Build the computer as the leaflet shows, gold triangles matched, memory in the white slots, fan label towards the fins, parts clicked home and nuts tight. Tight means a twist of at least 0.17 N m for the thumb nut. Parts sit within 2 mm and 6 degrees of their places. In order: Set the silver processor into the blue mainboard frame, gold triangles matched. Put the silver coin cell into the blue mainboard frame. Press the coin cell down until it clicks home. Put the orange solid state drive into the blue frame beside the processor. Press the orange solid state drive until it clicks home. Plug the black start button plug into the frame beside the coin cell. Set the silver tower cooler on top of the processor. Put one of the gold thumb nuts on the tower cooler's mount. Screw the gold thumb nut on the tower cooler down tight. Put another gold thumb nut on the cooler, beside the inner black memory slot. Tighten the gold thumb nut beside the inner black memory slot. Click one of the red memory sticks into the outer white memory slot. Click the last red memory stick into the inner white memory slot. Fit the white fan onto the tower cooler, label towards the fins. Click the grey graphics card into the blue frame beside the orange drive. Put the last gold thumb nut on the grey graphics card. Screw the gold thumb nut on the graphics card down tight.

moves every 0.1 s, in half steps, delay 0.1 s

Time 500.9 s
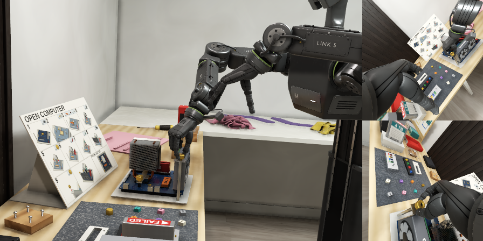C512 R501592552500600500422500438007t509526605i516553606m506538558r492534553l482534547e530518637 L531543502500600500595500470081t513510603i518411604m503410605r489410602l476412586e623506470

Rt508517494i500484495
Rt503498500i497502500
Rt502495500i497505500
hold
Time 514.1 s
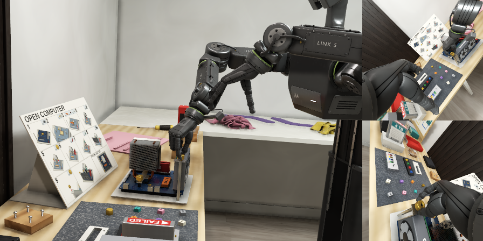C512 R502592552500600500422500438004t504527605i521550606m506538558r492534553l482534547e530518637 L531543502500600500595500470081t513510603i518411604m503410605r489410602l476412586e623506470

Rt512515495i495487494
Rt511516494
Ri497485494
Rt508517493
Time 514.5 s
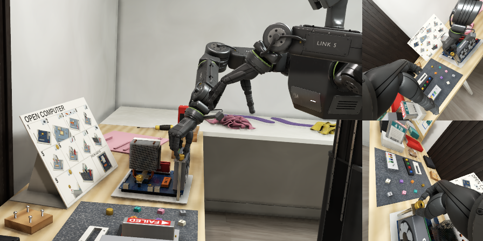C512 R501592552500600500422500438008t511525605i515553606m506538558r492534553l482534547e530518637 L531543502500600500595500470081t513510603i518411604m503410605r489410602l476412586e623506470

hold
Rt500498499i500502500
Rt499495500i499505500
Rt498496500i500505500
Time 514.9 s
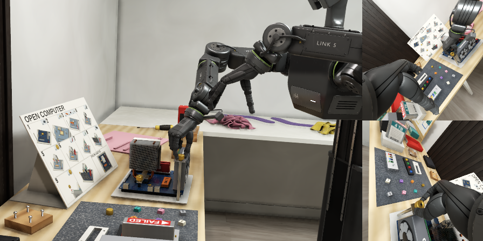C512 R501592553500600500422500438010t514524604i512555606m506538558r492534553l482534547e530518637 L530543502500600500595500470081t513510603i518411604m503410605r489410602l476412586e623506470

Rt493498500i505502500
Rt488502500i510498500
Rt486506500i513494500
Rt490507500i509493500
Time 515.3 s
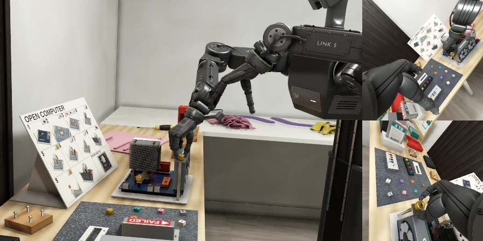C512 R502592552500600500422500438013t505522605i519557606m506538558r492534553l482534547e530518637 L531543502500600500595500470081t513510603i518411604m503410605r489410602l476412586e623506470

Rt500510499i502491498
Rt509514498i495487496
Rt512515497i492485495
Rt514509499i494489497
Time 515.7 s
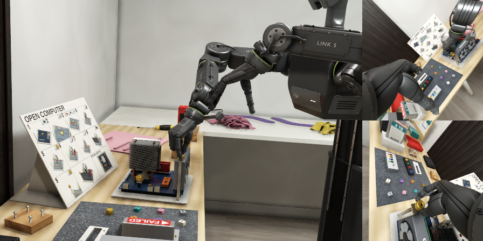C512 R502592552500600500422500438000t501530604i524549605m506538558r492534553l482534547e530518637 L531543502500600500595500470081t513510603i518411604m503410605r489410602l476412586e623506470

hold
Rt513510497i495489495
Rt512512496i495488494
Rt512513495i495487494
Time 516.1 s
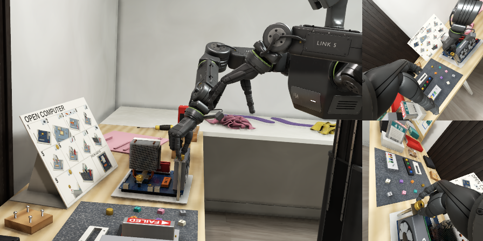C512 R501591552500600500422500438004t505527605i521551606m506538558r492534553l482534547e530518637 L531543502500600500595500470081t513510603i518411604m503410605r489410602l476412586e623506470

Rt511515494i496486494
Ri496485494
Rt509517494
Rt508517494
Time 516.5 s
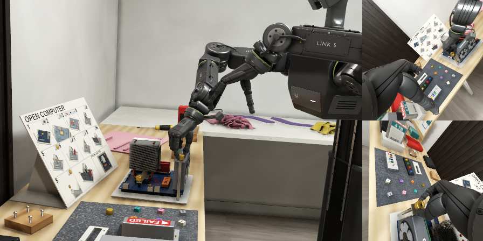C512 R501592552500600500422500438007t510525605i515553605m506538558r492534553l482534547e530518637 L531543502500600500595500470081t513510603i518411604m503410605r489410602l476412586e623506470

Rt502499500i499501500
Rt501496499i499505500
hold
Rt497497500i503503500
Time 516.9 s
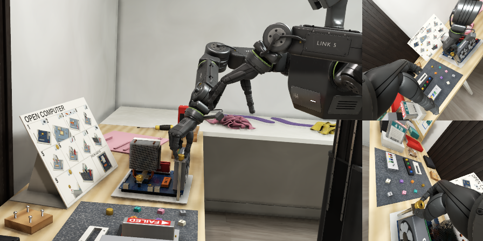C512 R502592552500600500422500438012t513523604i512556605m506538559r492534553l482534547e530518637 L531543502500600500595500470081t513510603i518411604m503410605r489410602l476412586e623506470

Rt491500500i509500500
Rt486504500i512496500
Rt487507500i511494500
Rt495509500i504492499
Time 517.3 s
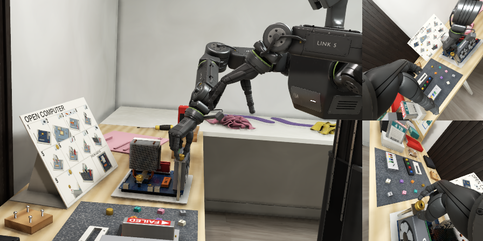C512 R502592552500600500422500438011t502523604i522556606m506538558r492534553l482534547e530518637 L531543502500600500595500470081t513510603i518411604m503410605r489410602l476412586e623506470

Rt505512499i497488497
Rt512515497i493485495
Rt514510499
Ri495489497
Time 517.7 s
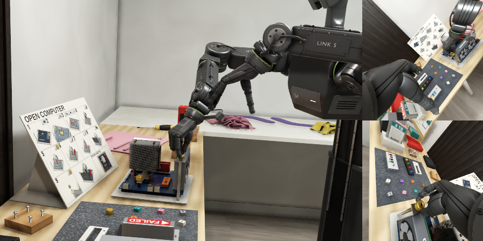C512 R502592552500600500422500438000t501531604i523549605m506538558r492534553l482534547e530518637 L531543502500600500595500470081t513510603i518411604m503410605r489410602l476412586e623506470

Rt513509499
Ri495489496
Rt511511497
Ri495488495
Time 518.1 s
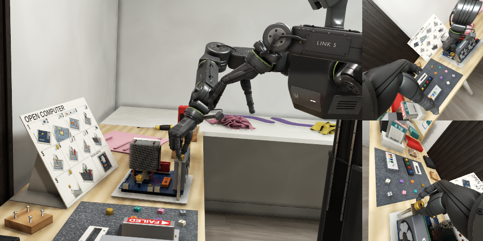C512 R501591553500600500422500438003t504528605i522551606m506538558r492534553l482534547e530518637 L531543502500600500595500470081t513510603i518411604m503410605r489410602l476412586e623506470

Rt511512497
hold
Rt510513496i497488495
Rt507516495i498485494
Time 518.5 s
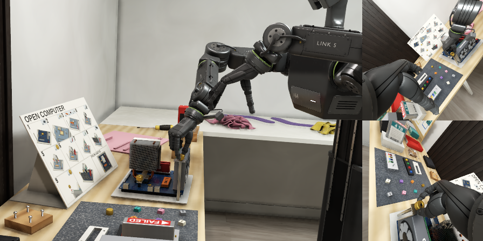C512 R501591552500600500422500438006t506527605i520552606m506538558r492534553l482534547e530518637 L531543502500600500595500470081t513510603i518411604m503410605r489410602l476412586e623506470

Rt502510497i499491496
Rt497501499i503500499
Rt495497499i503504499
Rt498496500i501504500
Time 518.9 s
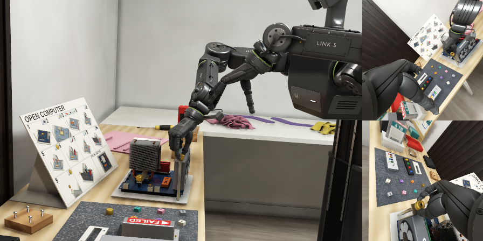C512 R502592552500600500422500438006t505526604i521553605m506538558r492534553l482534547e530518637 L531543502500600500595500470081t513510603i518411604m503410605r489410602l476412586e623506470

Rt503496500i497504500
Rt507496500i493504500
Rt509497500i492503500
Rt499500500i501500500
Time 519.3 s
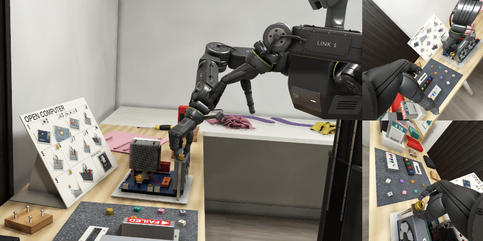C512 R502592552500600500422500438013t508522604i517558605m506538558r492534553l482534547e530518637 L531543502500600500595500470081t513510603i518411604m503410605r489410602l476412586e623506470

Rt502499500i498500500m500499503r500500502l500500501
Rt502499500i497500500m499499504l501499503
Rt504503500i495502500r500499503
Rt503506500i498497500
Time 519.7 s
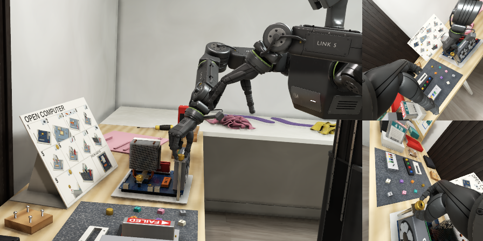C512 R502592552500600500422500438014t511521604i514559605m505537562r492534554l482533549e530518637 L531543502500600500595500470081t513510603i518411604m503410605r489410602l476412586e623506470

Rt501505500i499496500
Rt501504500i500495500
Rt500499500i500495500
Rt500501500i500499500
Rt501507498i501494498m500500499r500501499l500500499
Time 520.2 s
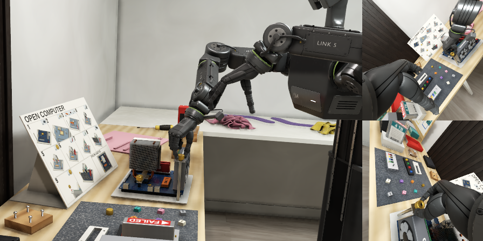C512 R501592552500600500422500438010t512523605i513555606m505537562r492533556l483533550e530518637 L531543502500600500595500470081t513510603i518411604m503410605r489410602l476412586e623506470

Rt502514496i502489496m500500497r500500497l500500498
Rt502517494i502486495
Rt502516495m500500497l500500498
Ri502487496m500500497r500500498l501500498
Rr500500498
Rm500500497r500500498l500500498
hold
Rm500500498r500500498l500500498
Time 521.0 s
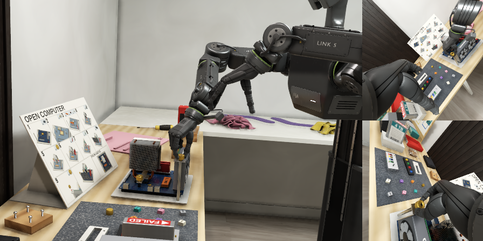C512 R502592553500600500422500438007t513525604i513554605m505537556r492533551l483533546e530518637 L531543502500600500595500470081t513510603i518411604m503410605r489410602l476412586e623506470

Rm500500498r500500498
hold
hold
Rm500501498r499501499l500501499
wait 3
Rr500501499l500501499
hold
hold
Rt501512496i501489496m500500501r500500501l500500501
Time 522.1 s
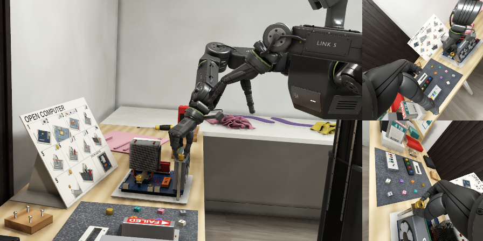C512 R502592552500600500422500438008t512525604i513554605m505538553r492535548l482535543e530518637 L531543502500600500595500470081t513510603i518411604m503410605r489410602l476412586e623506470

Rt500499500i500502500m500500502r500499502l500499502
Rt499495500i501505500r500499503
Rt496496500i505504500m500500502l501499502
Rt491500500i510500500m500500502r500500502
Rt488505500i512496500
Rt489507500i510494500m500500502r500500501l500500501
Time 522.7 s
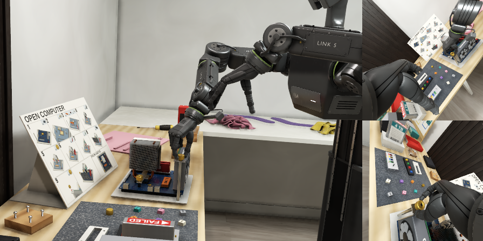C512 R502592552500600500422500438014t509522604i518558605m505538555r492534551l482533546e530518637 L531543502500600500595500470081t513510603i518411604m503410605r489410602l476412586e623506470

Rt497509500i503492500r500500501
Rt506512499i496488498l500500501
Rt512515497i492484495r500500501
Rt514510499i493489496
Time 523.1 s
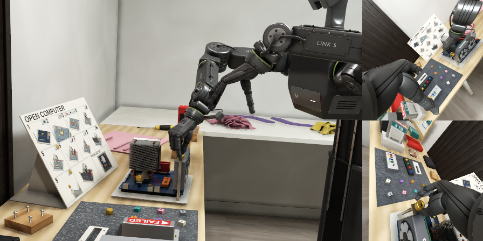C512 R502592552500600500422500438001t500530605i525549605m505538557r492534552l482533547e530518637 L531543502500600500595500470081t513510603i518411604m503410605r489410602l476412586e623506470

Rt514509499m500500501r500500501
Rt513509498i494489495l500500501
Rt513512497i495489495
Rt512513495i495488494
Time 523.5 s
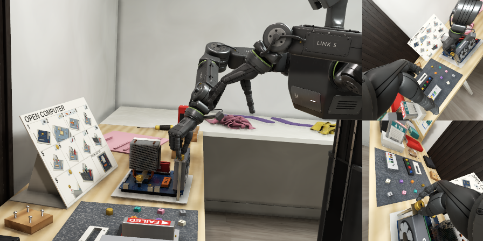C512 R501592552500600500422500438003t504528605i522550605m505538558r492534553l482533547e530518637 L531543502500600500595500470081t513510603i518411604m503410605r489410602l476412586e623506470

Rt512515494
Ri496486494
Rt510517494
Rt509517494
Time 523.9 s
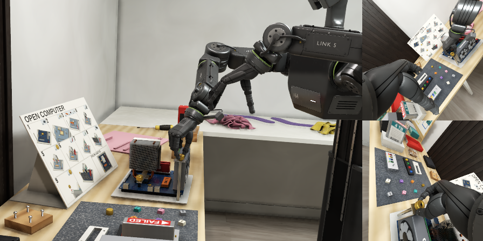C512 R501592553500600500422500438007t509526605i517553605m505538558r492534553l482533548e530518637 L531543502500600500595500470081t513510603i518411604m503410605r489410602l476412586e623506470

Rt504500499i498501500
Rt502497499i498504500
Rt502496500i499505500
Rt498497500i501503500
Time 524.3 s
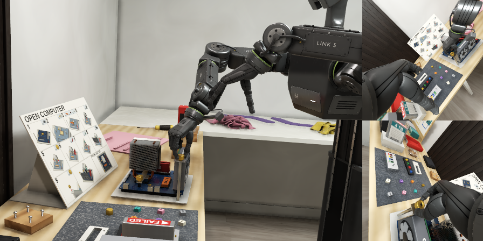C512 R501592552500600500422500438010t513524604i513555605m505538558r492534553l482533548e530518637 L531543502500600500595500470081t513510603i518411604m503410605r489410602l476412586e623506470

Rt492499500i507501500
Rt487503500i512497500
Rt487506500i513494500
Rt493508500i507493500
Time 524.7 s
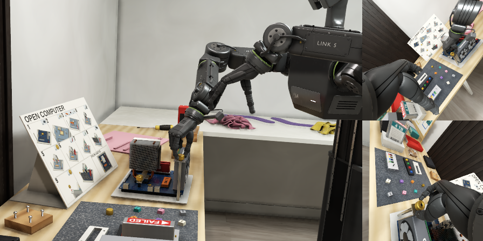C512 R502592552500600500422500438013t506522605i519558605m505538558r492534553l482533548e530518637 L531543502500600500595500470081t513510603i518411604m503410605r489410602l476412586e623506470

Rt503511499i499489498
Rt511515498i493485496r500500501
Rt512515497i492485494
Rt514510499i494490496
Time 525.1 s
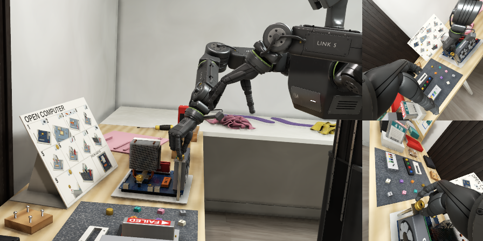C512 R502592553500600500422500438000t501530604i525548605m505538558r492534553l482533548e530518637 L531543502500600500595500470081t513510603i518411604m503410605r489410602l476412586e623506470

Rt513510498
Rt514511497i495489495
Rt513512496i494489495
Rt513514495i494488494
